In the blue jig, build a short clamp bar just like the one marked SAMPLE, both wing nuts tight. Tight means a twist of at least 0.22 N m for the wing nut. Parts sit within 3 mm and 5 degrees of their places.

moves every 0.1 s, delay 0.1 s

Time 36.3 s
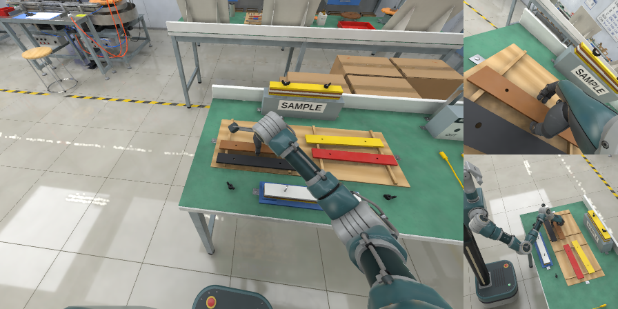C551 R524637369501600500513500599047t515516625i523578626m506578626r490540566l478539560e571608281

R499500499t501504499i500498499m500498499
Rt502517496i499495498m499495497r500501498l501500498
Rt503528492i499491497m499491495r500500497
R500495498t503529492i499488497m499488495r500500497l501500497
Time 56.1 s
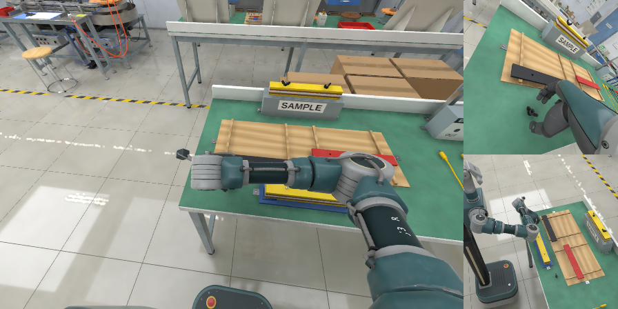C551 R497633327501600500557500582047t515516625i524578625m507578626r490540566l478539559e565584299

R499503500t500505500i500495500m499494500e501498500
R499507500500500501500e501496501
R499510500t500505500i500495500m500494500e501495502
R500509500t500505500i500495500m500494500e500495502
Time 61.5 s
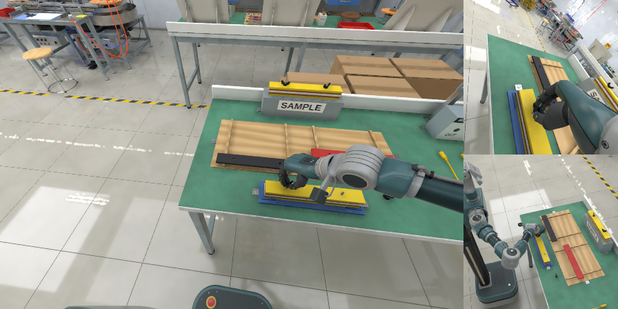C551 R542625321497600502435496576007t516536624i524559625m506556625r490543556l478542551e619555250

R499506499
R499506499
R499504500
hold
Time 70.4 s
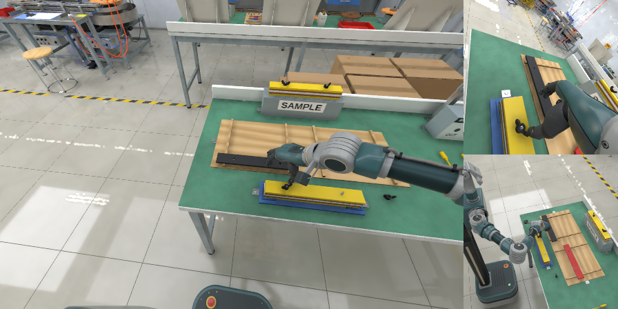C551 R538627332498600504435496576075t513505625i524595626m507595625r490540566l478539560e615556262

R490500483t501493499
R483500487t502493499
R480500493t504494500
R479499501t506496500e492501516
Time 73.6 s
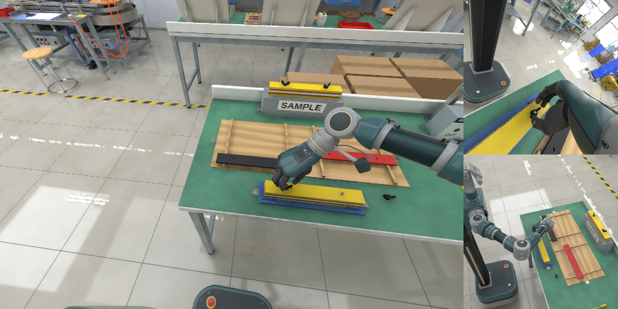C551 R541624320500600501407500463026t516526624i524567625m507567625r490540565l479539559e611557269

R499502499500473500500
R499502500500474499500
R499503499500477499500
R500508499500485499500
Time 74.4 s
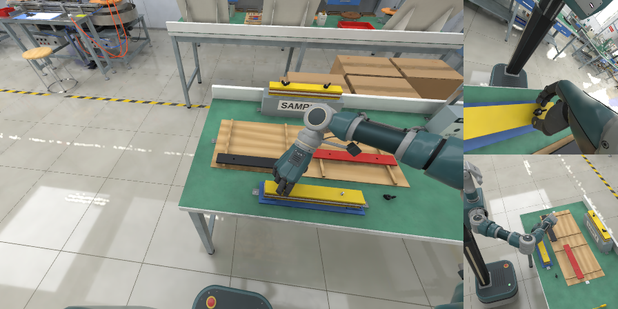C551 R542628320500600501434501425029t515525624i523569625m507569625r490540566l479539560e603560279

hold
Rt500505500i500495500m500495500
Rt500510500i500489500m500489500
Rt500504500i500498500m500498500
Rt501515496i499493498m499493497r500500498l500500498
Rt500501500i500496500m500496500r500500501l501500500
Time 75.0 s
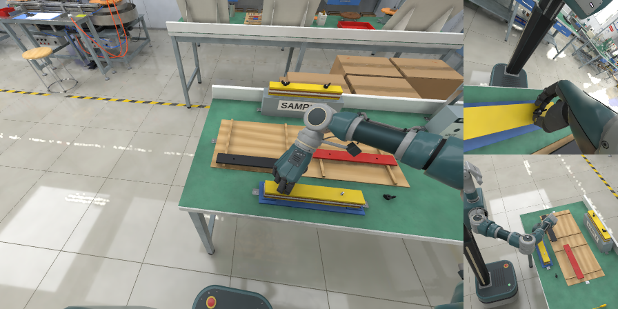C551 R542628320500600501434501425015t515532624i523562625m507562625r490540566l479539560e603560279

Rt500496501i501497501m500497501r500500501
Rt500499500i501502500m500501500r500500501l500500501
Rt502515495i499496498m499495497r500500498l500500499
Rt503526490i498490495m499489494r500500497l500500497
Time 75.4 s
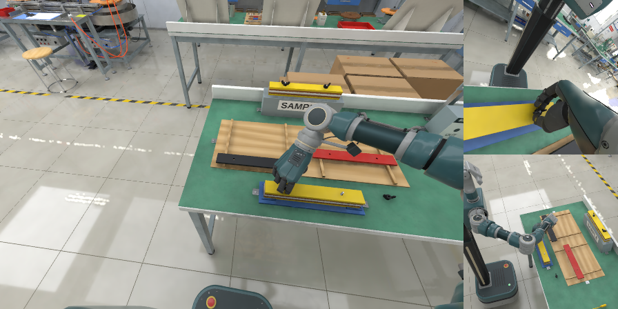C551 R542628320500600501434501425014t515531624i524559625m506561625r490540566l479539560e603560279

Rt503528488i498488495m499487494r500500497
R498499498500504500500m499486493r500500497l501501497
R497499498500512500500m500485493r500500497e506498493
R496499498500521501500t502524490i499494498m500485493r500500497l501501498
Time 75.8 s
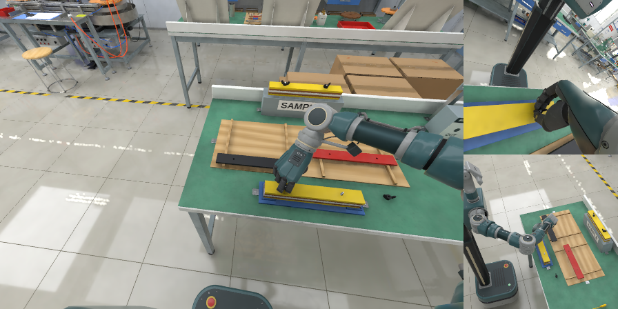C551 R542628320500600501432501426004t516537622i523553622m505560624r490540563l479539556e603560279

R496499498500529501500t502522491i499496499r500500497l500500498
R496500498500533501500t501521491i499498499m499487494l500500498e518499475
R496500498500535500500t501518493i499499500m500489495r500501497l500500498e517496475
R496500498500535500500t500516494i499500500m500490496l500501498e515496476
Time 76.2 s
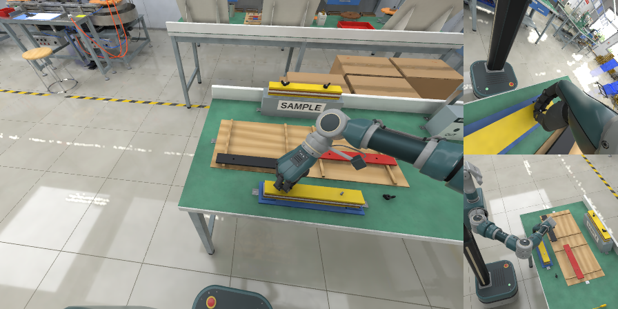C551 R541628320500600501411501455004t516537623i523552622m506560624r490540559l479540554e608559272

R496500499500535501500t500515494
R496500499500535501500t501514495i500501500m499490496r500501499l500501499
R496500500500535501500t502513496m499491496l500501499
R496500500500535500500i501502501r500501499
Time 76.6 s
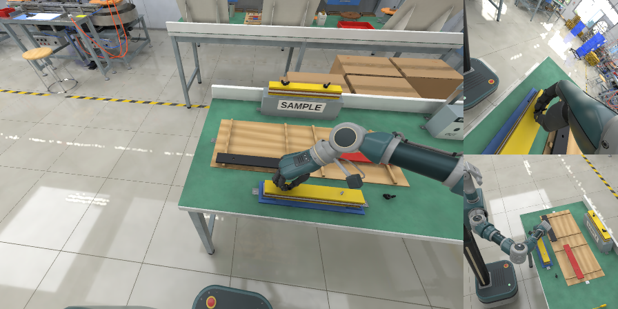C551 R541628320500600500400500503006t514536623i522553622m507561625r490541557l478541552e614557262

R496501500501535500500t503515495r499501499
R497501500501535500500i500500501r499501499e505490488
R497500500500534500500i499498499
R497501501500533501500
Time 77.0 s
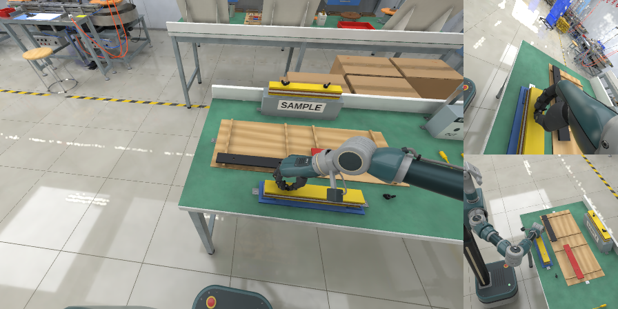C551 R540628320501600501413500549007t514535623i523555623m506561625r490542556l478542551e617554256

R497501501500534501500
R497501501501535500500t505516495i500499500m499490496
R497501502501535500500t506517494m499489495
R498501502501535500500i500499500
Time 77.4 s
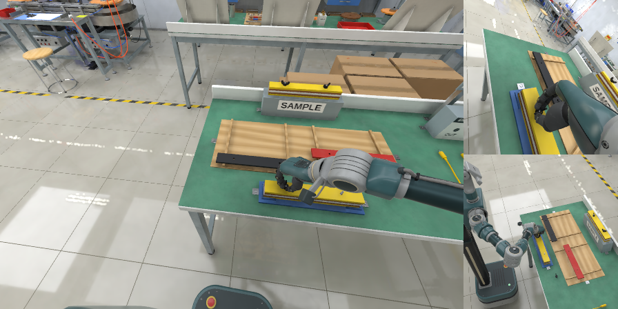C551 R540628320500600500445500583007t512535623i522553623m507561625r490543556l478542551e618556255

R499501502500536500500t508517494i500499499m499490495
R499501502500536500500
R499501502500536500500
R500501502500535499500e484510528
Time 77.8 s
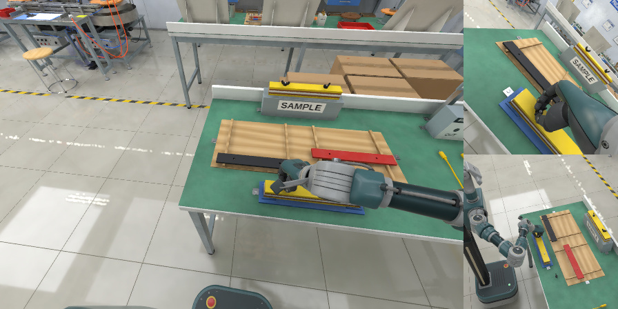C551 R539628321499600500490500600007t510535623i522552622m507561625r490543556l478542551e615562260

R500501502500535499500t511519493i500499500m499488495
R500500502500536499500t512519493
R501500501500536499500t514520493m498487494
R501501501500533499500t509521493i500498500m498488496e479512525
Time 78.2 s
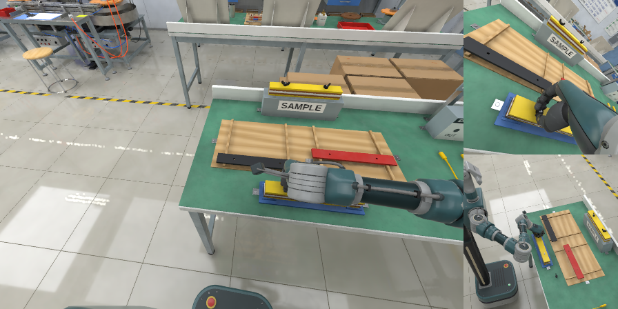C551 R540628321499600501537500593007t508535623i522551622m508562625r490543556l478542551e608567272

R501500501500526499500
R501500500500518499500t510519494i500499500
Rt512518495
Rt512515496i500501501m498488496
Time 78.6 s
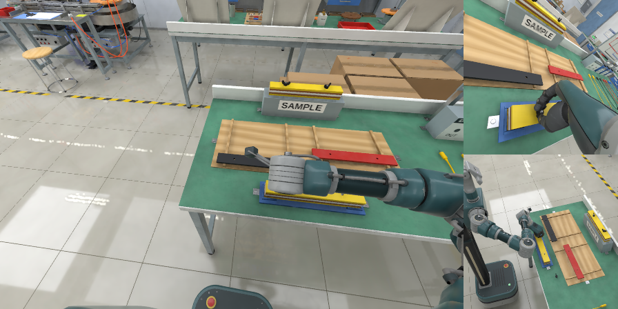C551 R540628322500600501567499574006t504535622i522549622m508563626r490543556l478542551e602570279

Rt513514497i500502501m498489496
Rt513513497
R501501499499501500500t512511498i501503501m497491497
R501501499499498500500t511503500i501509502m498497498r500499504l501499503
R501501498499495499500t509492501i501517502m499505499r500498508l501497505
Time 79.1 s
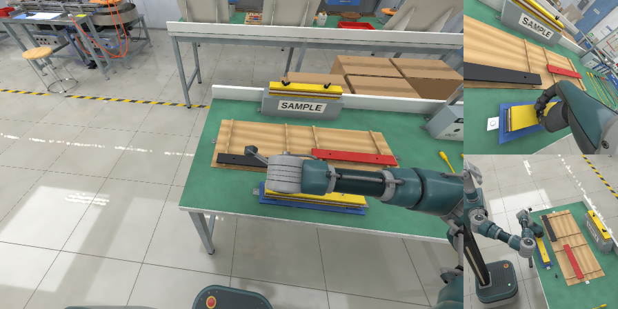C551 R540628322499600501568499574008t503534623i523553623m508563626r490543556l478542551e601571279

R501501498500493499500t509488501i501517501m499509499r500499506l501498507
R500500498500492500500t510488501m498510500
R500500498500491500500t512490501m499508500r500500502l500500504
R499495499500492500500t509494501m499503501r500500502l500500502e505491495
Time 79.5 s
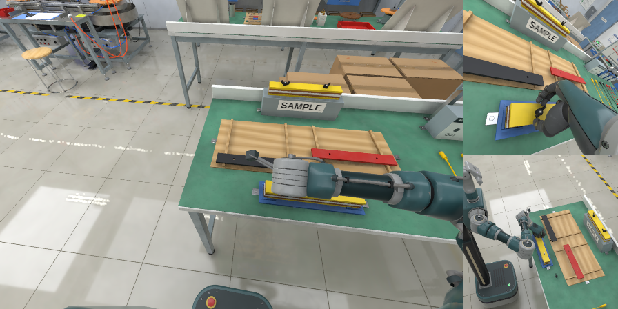C551 R540628322500600501559499581034t512522624i524571625m507572625r490541563l479539558e603570277

R499485499t502499501m500499501
R508479499500498500500t498502500m500498500r500500502
R525480498500496500500t497503500
R541486498500493500500r500499501
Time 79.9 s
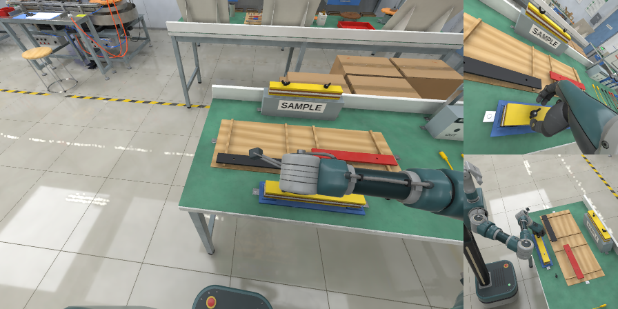C551 R543622321500600501553499584037t516520624i524571625m506572625r490541566l479539560e606566274

R551493497500491500500
R554498497500490500500
R554499498500490500500
R554500498500491500500
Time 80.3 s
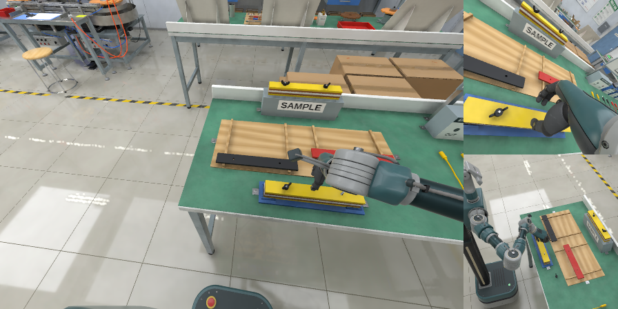C551 R563620321500600500542500591035t515521624i524571625m507572625r490540566l479539560e618560252

R554500498500491499500
R555500497500491499500
R555500497500490500500
R555500497501490500500
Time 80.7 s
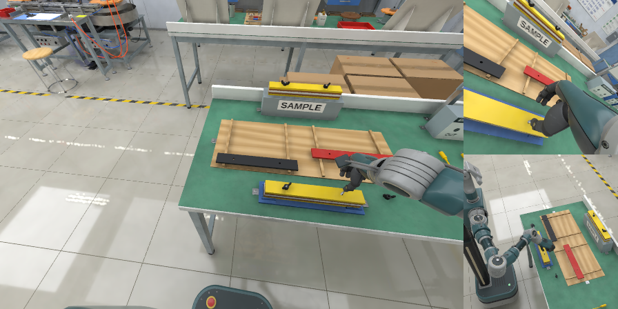C551 R586620320501600500530500595035t515521624i524571625m507572625r490540566l479539560e623557230

R555500497501490500500
R554501497500491500500
R554502498500491500500
R551509498501491499500
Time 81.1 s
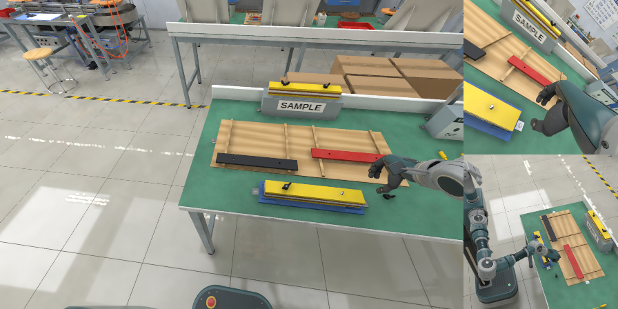C551 R609621319500600500516500599035t515521624i524571625m507572625r490540566l479539560e623554217

R544520498501490499500
R533528497500491499500
R520526499500493499500
R509519499
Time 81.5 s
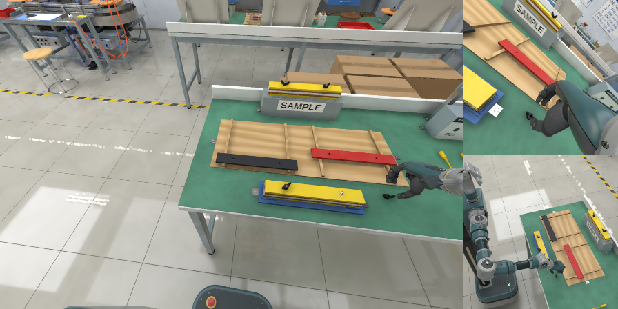C551 R626629319501600500504500600035t515521624i524571625m507572625r490540566l479539560e623555216

R502509499
hold
hold
hold
hold
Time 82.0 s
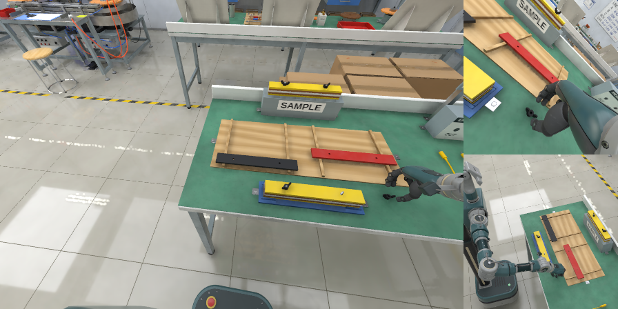C551 R628633319501600500502500600035t515521624i524571625m507572625r490540566l479539560e623555218

hold
R497499500
hold
hold
R499499499
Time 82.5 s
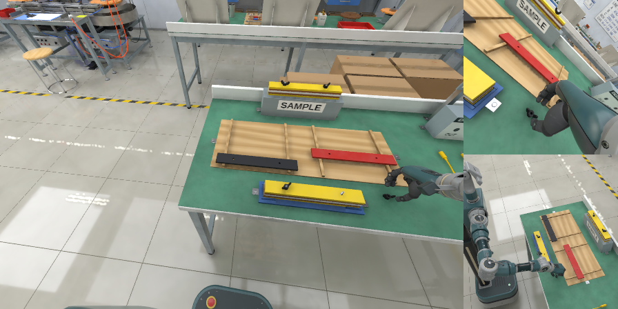C551 R628633319501600500502500600035t515521624i524571625m507572625r490540566l479539560e623556218

hold
R499501498500499500500t500505500i500497500m500496500
R497505497500498500500t500508499i499498500m500497499r500500499l500500499
R497509496500498500500t500501500i500500501m500499500r501500500l501500500
R497511497t500502499i500500501m500499500
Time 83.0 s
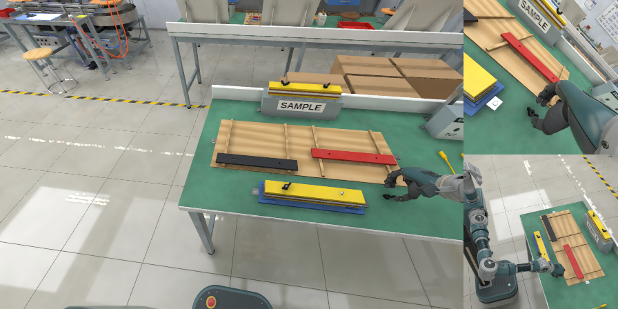C551 R627634318501600500500500600028t515526624i523569625m507569625r490540566l478539559e623556218

R498511498500499500500t501511497i500494499m500494499r500500498l500500499
R498510499t500501500i500498499m499500500r499500500l500499500
R499508499t500507499i500495499m500497499r499500499l500500499
Rt499494502i500502501m500502501r500500501l500500501
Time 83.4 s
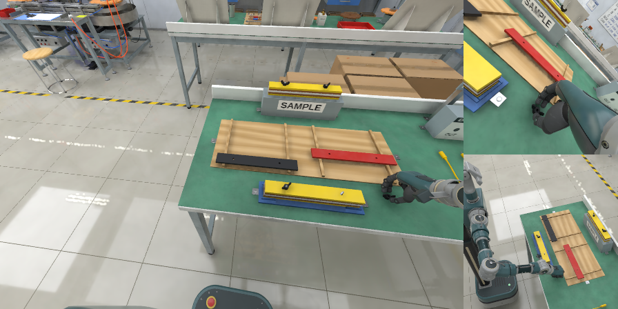C551 R627639318501600500498500600021t516531623i524567625m506567624r490540565l479539559e623556219

hold
hold
hold
Rt500506500i500494500m500495500
hold
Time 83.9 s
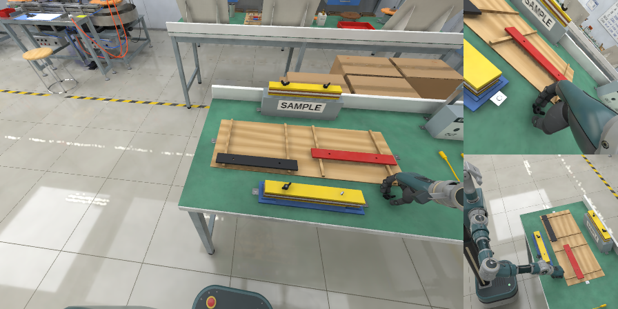C551 R627640318501600500499500600026t515527624i523568626m506568625r490540566l479539560e623557219

Ri500494500m500495500
Rt500505500i500494500m500495500
Rt500504500i500494500m500495500
Rt500504500i500494500m500495500
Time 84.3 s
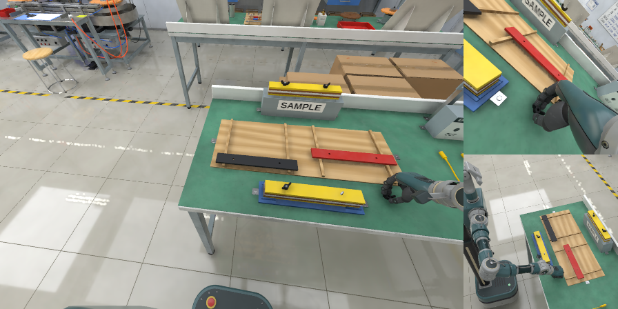C551 R627640318501600500499500600013t515533624i524561626m506562625r490540566l479539560e623557219

Rt500499500i500499499m500495500
Rm500495500
Rt501506498i499495498m500499499
Rt501513496i499493498m500499498r500501498l500500498
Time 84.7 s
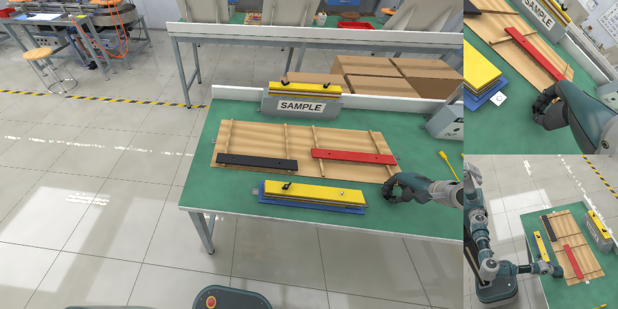C551 R627640318501600500499500600010t515532625i524559626m506556626r490540566l479539560e623557219

Ri499493499r500500497l501500497
Rt501512497m500497499r500500497
R498495500i498492498m499495498r500500497l501501497
R498487500t502511497r500500497
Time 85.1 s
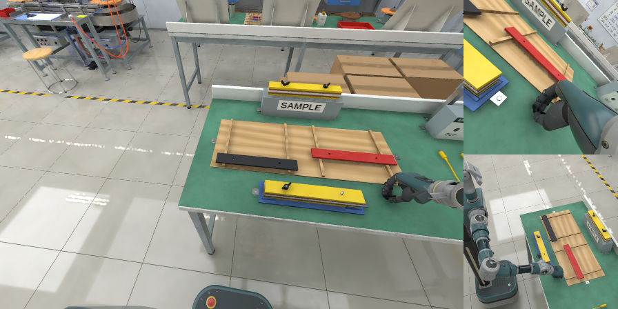C551 R627640318501600500499500600007t514535624i524558626m507558625r490540563l479539557e623557219

R495475500500499500500t502512497i498491497r500500497l500500498
R490463499501496500500t502512496m500496498r500500497l500500498
R480459498501492500500l500500498
R468465498501490500500t502513496r500501497l500501498
